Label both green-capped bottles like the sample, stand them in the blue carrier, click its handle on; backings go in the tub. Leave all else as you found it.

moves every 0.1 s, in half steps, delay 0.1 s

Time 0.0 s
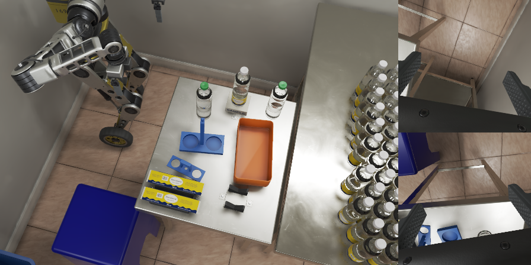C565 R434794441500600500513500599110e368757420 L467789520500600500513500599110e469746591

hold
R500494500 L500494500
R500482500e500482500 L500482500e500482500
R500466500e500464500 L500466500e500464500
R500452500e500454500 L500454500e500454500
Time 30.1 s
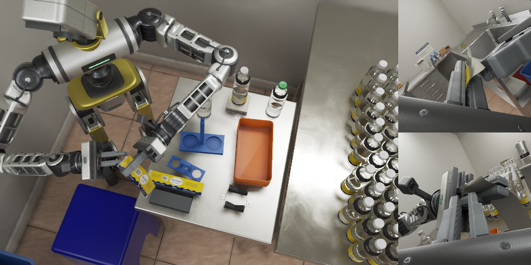C565 R449757351596472499507527404012e329794365 L449758339435500424451577541002e524765441

R480508503
R484506500
hold
hold
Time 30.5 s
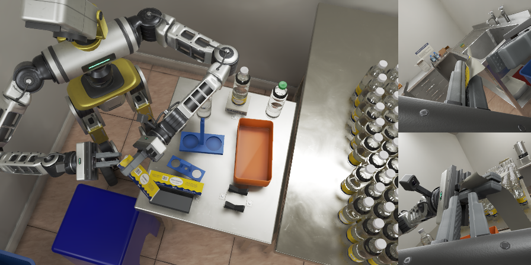C565 R445759351596472499506527404012e326796369 L449758339435500424451577541002e524765441

R500500502
hold
hold
hold
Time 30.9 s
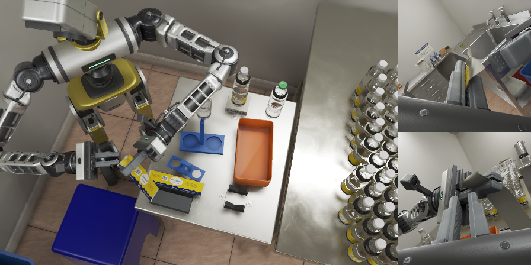C565 R445759352596472499507527404012e326796369 L449758339435500424451577541002e524765441

hold
hold
hold
hold
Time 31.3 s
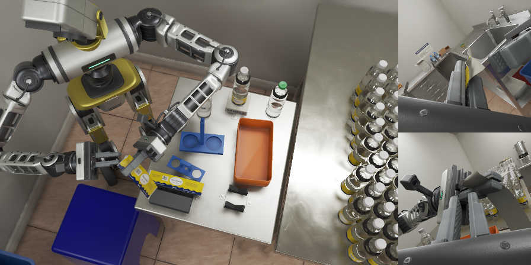C565 R445759352596472499506527404012e326796369 L449758339435500424451577541002e524765441

hold
hold
hold
hold
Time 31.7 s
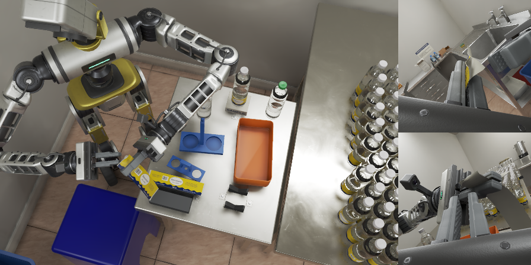C565 R446759352596472499506527404012e326796369 L449758339435500424451577541002e524765441

hold
hold
hold
hold
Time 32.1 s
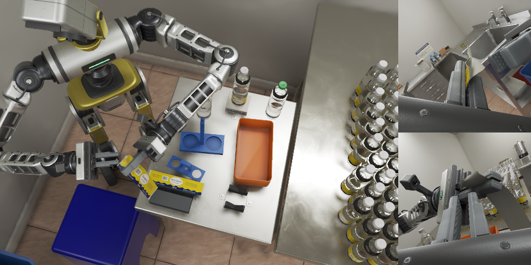C565 R446759352596472499506527404012e326796369 L449758339435500424451577541002e524765441

hold
hold
hold
hold
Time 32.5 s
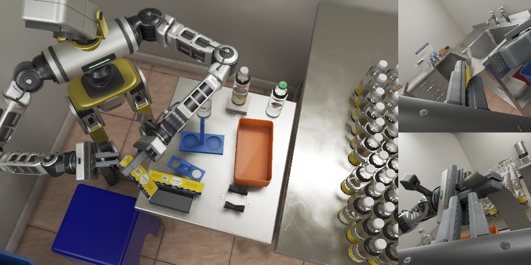C565 R446759352596472499506527404012e326796369 L449758339435500424451577541002e524765441

hold
hold
hold
hold
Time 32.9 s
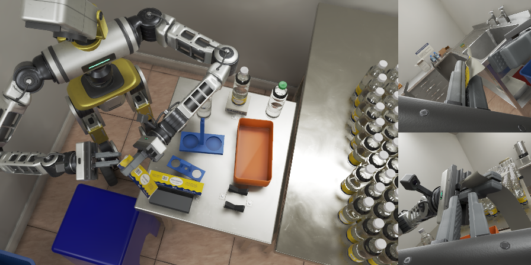C565 R446759352596472499506527404012e326796369 L449758339435500424451577541002e524765441

hold
hold
hold
hold
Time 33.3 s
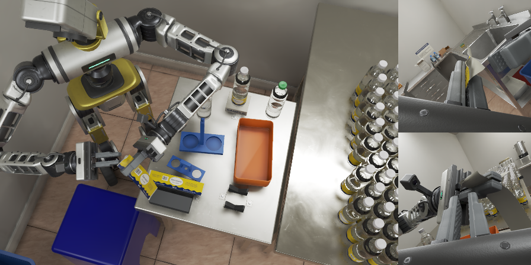C565 R446759352596472499506527404012e326796369 L449758339435500424451577541002e524765441

hold
hold
hold
hold
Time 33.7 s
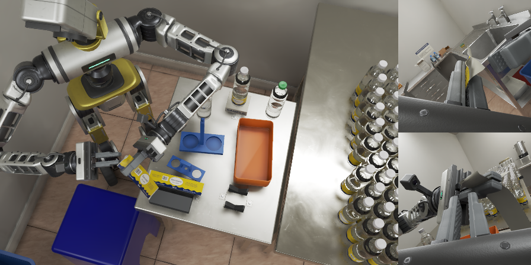C565 R446759352596472499506527404012e326796369 L449758339435500424451577541002e524765441

hold
hold
hold
hold
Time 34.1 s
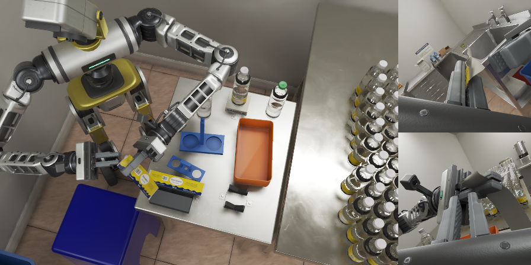C565 R446759352596472499506527404012e326796369 L449758339435500424451577541002e524765441

hold
hold
R500496500513508504503
R498492500526514508500
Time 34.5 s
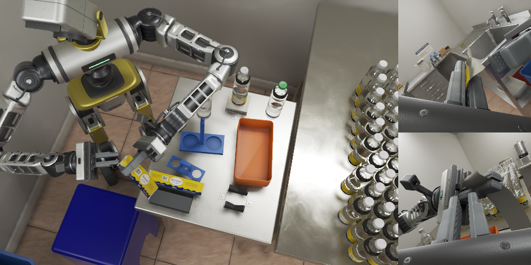C565 R446759352596473496504530405015e325793368 L449758339435500424451577541002e524765441

R494488501534518511500
R491490497538522510500e480406487
R489492496538524512500e487424492
R492494499545526515500e498434488
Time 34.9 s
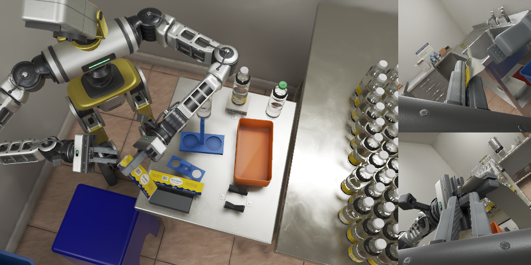C565 R444756351596485475487554417015e320773365 L449758339435500424451577541002e524765441

R490490500555532518500
R488490502562534519500
R488492502564536521500
R495492497564536521500
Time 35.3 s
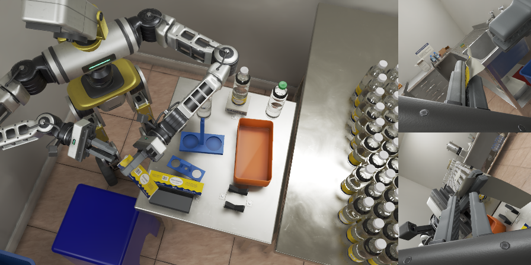C565 R442754351588509454465577447015e323764362 L449758339435500424451577541002e524765441

R503490491562536521500
R506490489564536521500
R508488489564536519500
R509488491564536519500
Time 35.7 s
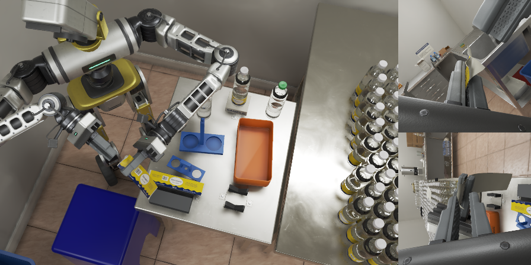C565 R443752349568550446443582505015e342748355 L449758339435500424451577541002e524765441

R509488493562534519500
R509492493553530516500
R511498492541522514500
R511508490524514509500
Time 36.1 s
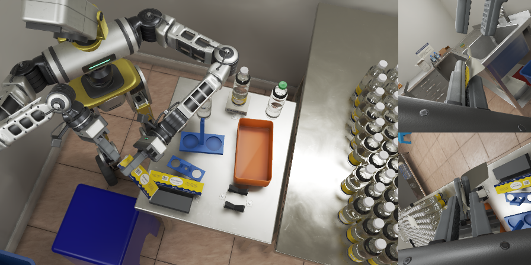C565 R445750348550575457440566545015e353741354 L449758339435500424451577541002e524765441

R511516490
R509518491
R507512493500500498485
R506506497
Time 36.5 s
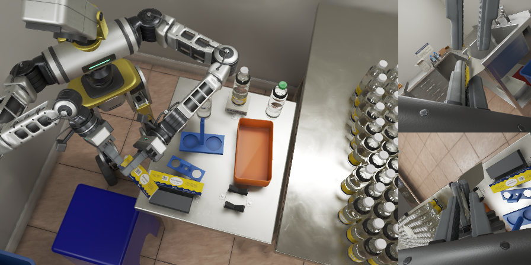C565 R447753346547579460440561552004e358741354 L449758339435500424451577541002e524765441

hold
hold
hold
hold
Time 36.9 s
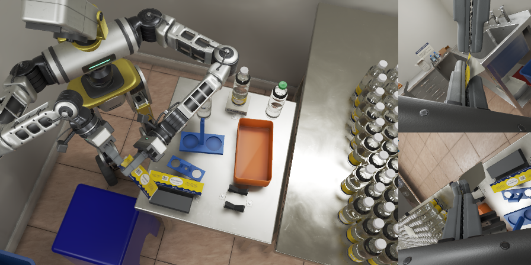C565 R447753346547579460440562552001e358741354 L449758339435500424451577541002e524765441

hold
hold
hold
hold
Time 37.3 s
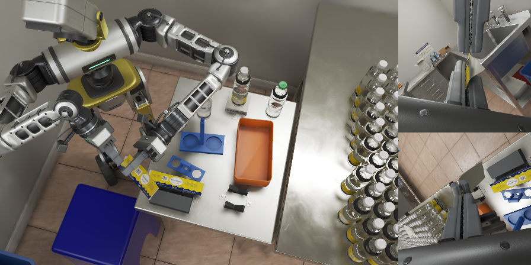C565 R447753346547579460440562552001e358741354 L449758339435500424451577541002e524765441

hold
hold
L498502502505500505538
L497504505510500511500
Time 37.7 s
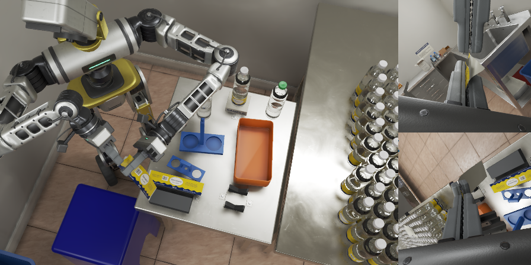C565 R447753346547579460440562552001e358741354 L449758339435500424450576542006e524765441

L497504505515502516500
L498506502517500520500
L503504506517500520500
L508502515517500520500
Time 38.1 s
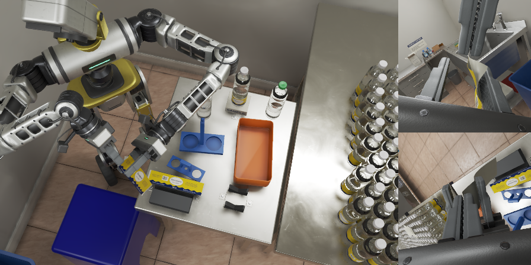C565 R447753346547579460440562552001e358741354 L448759340435500424441563550040e525763442

L521504529515500518500
L533504542513500516500
R500500500 L537502547514500514500
Re496492501 L535498545515500516484
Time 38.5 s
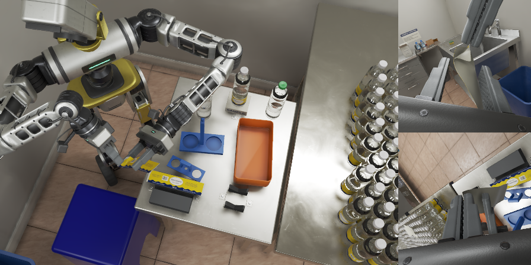C565 R447753346547579460440562552001e358741354 L454759348435500424434549556040e529765450

L524492535517500522500
L511486521522500525500
L500480510525502529500
L495478507525500531500
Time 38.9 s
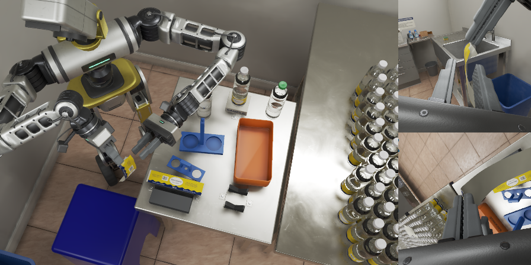C565 R447753346547579460441562552001e357740354 L457757354435500424427527563024e531764456

L495482505522500525500
L496486503515500518500
L498494500507500509500
hold
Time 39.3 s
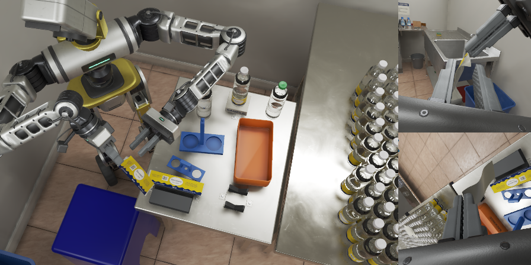C565 R447753346547579460440562552001e357740354 L456754355435500424424509565024e531759457

hold
hold
hold
hold
